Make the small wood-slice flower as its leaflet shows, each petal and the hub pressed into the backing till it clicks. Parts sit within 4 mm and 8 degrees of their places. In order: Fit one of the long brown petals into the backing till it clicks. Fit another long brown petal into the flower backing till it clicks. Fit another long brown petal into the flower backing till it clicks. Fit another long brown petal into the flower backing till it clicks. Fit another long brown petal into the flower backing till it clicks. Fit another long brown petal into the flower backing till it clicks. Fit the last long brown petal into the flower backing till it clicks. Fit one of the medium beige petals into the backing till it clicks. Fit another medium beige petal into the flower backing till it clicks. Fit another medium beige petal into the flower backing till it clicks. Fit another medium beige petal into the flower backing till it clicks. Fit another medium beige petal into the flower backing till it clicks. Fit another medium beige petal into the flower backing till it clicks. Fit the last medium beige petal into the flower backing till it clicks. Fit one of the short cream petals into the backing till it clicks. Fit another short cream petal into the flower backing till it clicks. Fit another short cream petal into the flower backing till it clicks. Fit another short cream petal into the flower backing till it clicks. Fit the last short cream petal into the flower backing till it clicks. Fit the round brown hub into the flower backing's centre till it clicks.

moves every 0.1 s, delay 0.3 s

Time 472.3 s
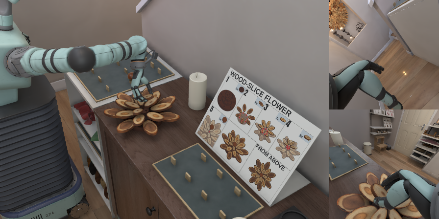C538 R481717546551583480437521425025t513518604i518556605m503557605e428657521 L290749724501600500414501448081t513510603i518411604m503410605e226707654

hold
hold
hold
hold
hold
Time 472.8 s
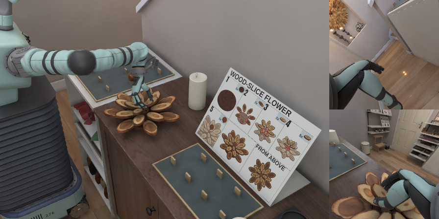C538 R481720545551583479436521426025t513518604i518556605m503557605e429658521 L290750724501600500414501448081t513510603i518411604m503410605e226707654

hold
hold
R499498500
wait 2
R500505500499500500500
R501510500498500500500
R500509500
R499506500
hold
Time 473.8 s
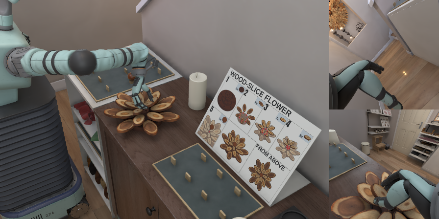C538 R481723545551583478436519425025t513518604i518556605m503557605e430659522 L290750724501600500414501448081t513510603i518411604m503410605e226707654

R498500499
R497500499500499499500
R497500499500498500500
R496500499500497500500
R497500499500496501500
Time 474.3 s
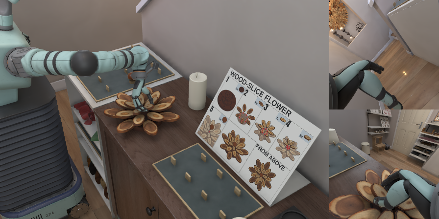C538 R481725545552583478437520425025t514518605i518556605m503556605e430660522 L290750724501600500414501448081t513510603i518411604m503410605e226707654

R499500500497498504500
R502501501494501507500
R505502502494504509500
R507503502494505510500t500528490m500492497
R505503501496503509500
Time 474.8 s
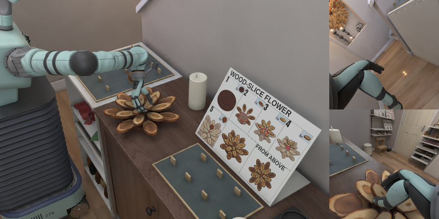C538 R481726546547585476439512422025t515518605i518556605m504556605e431660524 L290750724501600500414501448081t513510603i518411604m503410605e226707654

R503503501499501506500
hold
R500500499500500500500
hold
hold
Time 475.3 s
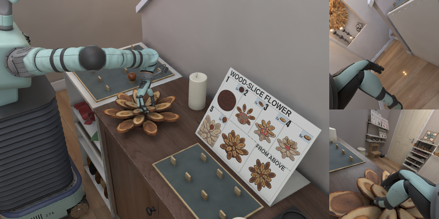C538 R483728546534589469434499425025t512518604i518556605m503557605e435661533 L290750724501600500414501448081t513510603i518411604m503410605e226707654

R499498500500500500500t502521494i499486496m501492498
Rt500507499i500495499m500497500
Rt500499500i500501500m500501500
Rt500499500i500501500
Rt500499500i500502500m500502500
Rt500498500i500502500m500502500
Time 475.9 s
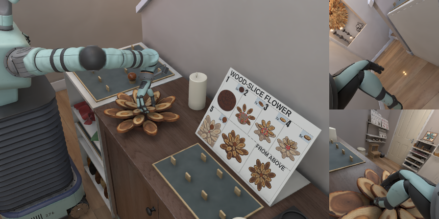C538 R483728546534589469434499425028t512517605i518557606m503558606e435661533 L290750724501600500414500448081t513510603i518411604m503410605e226707654

Rt500495500i500506500m500506500
Rt500495500i500507500m500509500
Rt500497500m500510500
hold
Rt501501500m499507500
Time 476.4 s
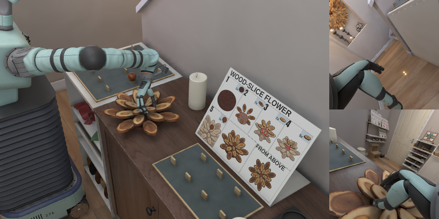C538 R483728546534589469434499425038t512513605i518563606m504563605e435661533 L290750724501600500414500448081t513510603i518411604m503410605e226707654

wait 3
R498498499
R498494499
R498491500501500499500m499503500
R497489505506497497500
R498488509512495495500m500496500
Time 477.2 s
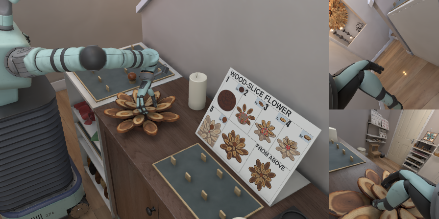C538 R483728546534589469434499425042t513513605i518566606m504569605e435660533 L290750724501600500414500448081t513510603i518411604m503410605e226707654

R498491512514494495500
R497495514515494495500m500496500
R498500511515494495500
R498504506514494495500
R498505503509496496500
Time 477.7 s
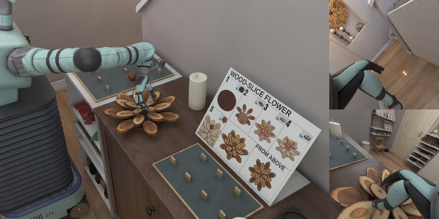C538 R483723551542590488441517421042t513513605i518566606m503568605e431659524 L290750724501600500414501448081t513510603i518411604m503410605e226707654

R498506501
R499507500
R500510500
Ri499503500
Ri499505500m500502501
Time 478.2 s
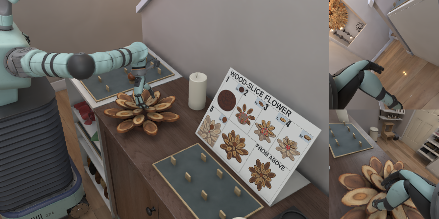C538 R482725555548587506448534421040t513513605i518564605m503566605e428661519 L290750724501600500414501448081t513510603i518411604m503410605e226707654

Ri498506500
Ri498507501
R502504499t500498500i498510501m500506502
R501494500t500492500i498518501m500513502
R499482502500500500500t500487500i498526499m500520501
R495474510499500502500i499523497
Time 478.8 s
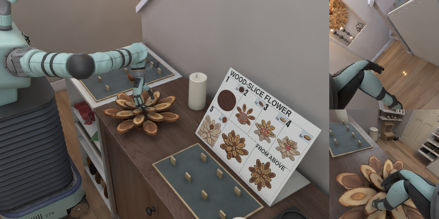C538 R481726555548588505448533421038t513513605i518562604m504564604e428661519 L289750724501600500414501448081t513510603i518411604m503410605e226707655

R490474521499499505500i501504499m500505499
R487483533499498507500i502494501m500498500
R486492542499497509500
R485497546499496511500
R485499546499497511500m500499500
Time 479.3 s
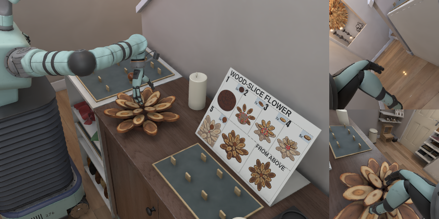C538 R479717562543590505447529420072t513500605i517586604m504582605e430657525 L290749724501600500414501448081t513510603i518411604m503410605e226707654

R485499545498497510500i500499500
R484498545498497510500
R484498545499497510500
R485499545499496510500
R485499545498496510500
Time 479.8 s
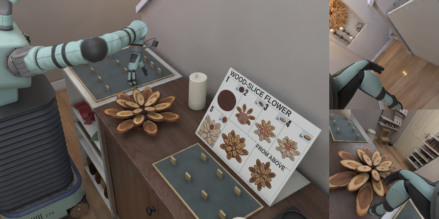C538 R470716587524597503448516416068t513499605i518580605m504580605e438656547 L290750724501600500414500448081t513510603i518411604m503410605e226707654

R485500543498497510500
R486506538499497508500
R489512529500498506500
R494514515500499503500
R498514503
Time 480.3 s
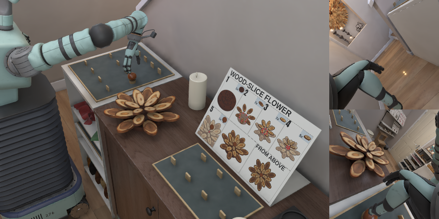C538 R461717613504600500451502413068t513499605i518579605m504580605e438657573 L290750724501600500414500448081t513510603i518411604m503410605e226707654

R500509498
hold
hold
hold
hold
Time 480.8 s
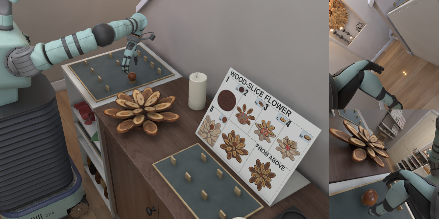C538 R459724619500600499452500412068t513499605i518579605m504580605e438662578 L290750724501600500414501448081t513510603i518411604m503410605e226707654

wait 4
R500499498
hold
hold
hold
R499508498500500501500t500505500i500494500m500495500
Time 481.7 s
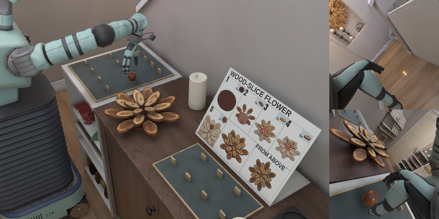C538 R459724619500600500452500412068t513499605i518579605m504580605e438662578 L290750724501600500414500448081t513510603i518411604m503410605e226707654

R499517498
R500519498i500494500m500495500
R500517498t500504500i500494500m500495500
R500513499t500504500i500494500m500495500
R499509499t500504500i500494500m500495500
R499504499t500504500i500495500m500495500
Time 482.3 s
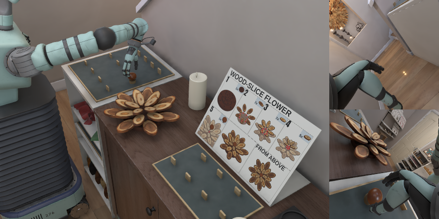C538 R459731618499600499452499412057t513504605i518573605m504574605e439667578 L290750724501600500414500448081t513510603i518411604m503410605e226707654

Rt500504500i500495500m500495500
Rt500504500i500495500m500495500
Rt500504500i500495500m500495500
Rt500504500i500495500m500494500
Rt500504500i500496500m500494500
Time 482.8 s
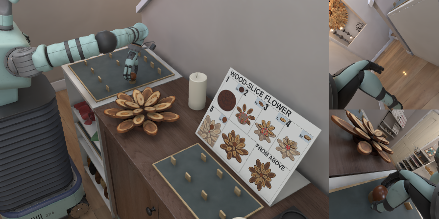C538 R459735618499600499452499412044t513509605i518564605m504567606e439669578 L290750724501600500414500448081t513510603i518411604m503410605e226707654

Rt500501500i499500500m500499500
Rt500511499i500495499m500497499
Rt501522496i500488497m500494498
Rt502529492i500483495m500491496
Rt502527493
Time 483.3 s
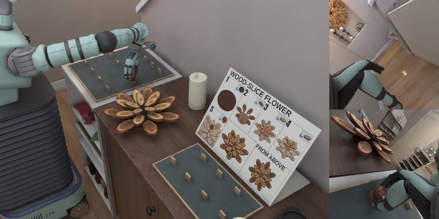C538 R459735618499600500452499412038t513511605i517561605m504562606e439669578 L290750724501600500414501448081t513510603i518411604m503410605e226707654

Rt502528492i499482494m500488496
Rt501524494i499485496
Rt501519496i499488497m501490498
R499497499
R499490499
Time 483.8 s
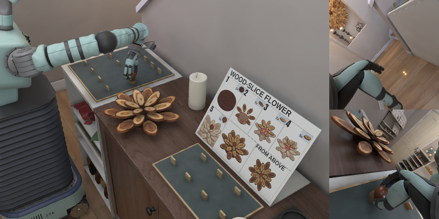C538 R459735618499600500452499412033t513515604i519558605m503562605e439669578 L290750724501600500414500448081t513510603i518411604m503410605e226707654

R499481498
R499471498e497484498
R500462497500499500500e495478497
R502459489501497500500
R505462478502495501500t501522495
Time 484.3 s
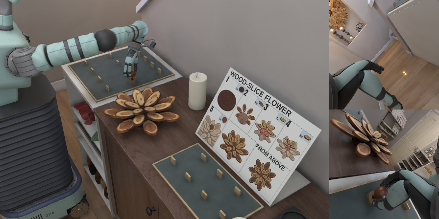C538 R459729618500600500452499412034t513514605i519558605m504562606e439664577 L290750724501600500414500448081t513510603i518411604m503410605e226707654

R509475464503491501500
R511490454503488501500t501524494i498486497m500489497
R513497450503487502500t502527492i498485495m500488496
R513499450504487502500t502528492i499484495
R513499450504488502500
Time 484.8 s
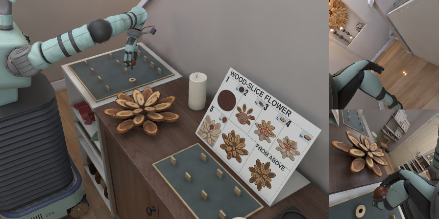C538 R462712606499600504463503407034t513514605i519558605m504562606e437651562 L290750724501600500414501448081t513510603i518411604m503410605e226707654

R512499451503488502500
R512499450502487502500
R513499450503487503500
R513499451503487503500
R512501453502488502500
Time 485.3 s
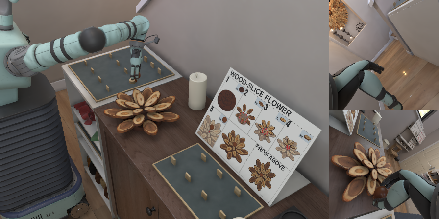C538 R470712579493599510486509401033t513514605i519558605m503562606e433649538 L290750724501600500414501448081t513510603i518411604m503410605e226707654

R510507459502490502500
R508512469502492501500
R504516483500495501500t502525494i498486496m501489497
R501515495t501522495i498488497m501490497
R499508500t501520495i499489497m501491497
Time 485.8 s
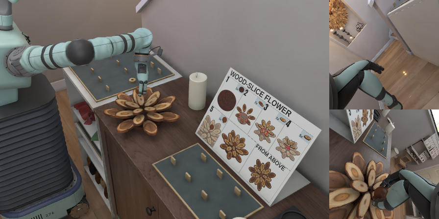C538 R476714554485598514508515401033t513514605i519558605m503562606e427652522 L290750724501600500414501448081t513510603i518411604m503410605e226707654

hold
hold
R499498499
hold
hold
